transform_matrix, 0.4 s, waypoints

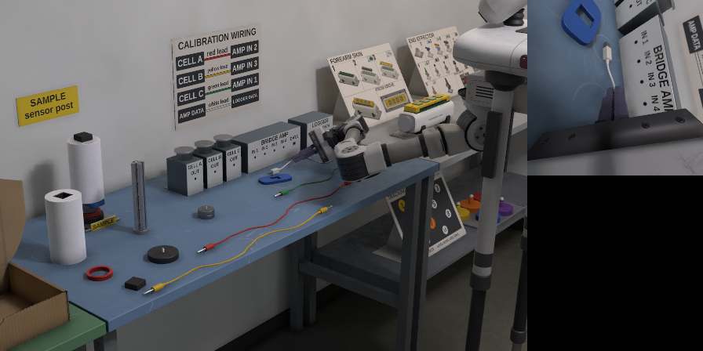R 857 42 883, 67 56 -48, 54 8 84, 1. Base. Camera -752 2062 1759, 62 -71 -34, -76 -66 0
matrix: -0.514 0.537 0.669 0.857 0.821 0.083 0.564 0.042 0.248 0.839 -0.484 0.883; gripper: 0.001
base: 0.000 0.000 0.000

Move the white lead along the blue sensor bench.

matrix: -0.519 0.517 0.681 0.857 0.826 0.101 0.554 0.040 0.218 0.850 -0.480 0.884; gripper: 0.022
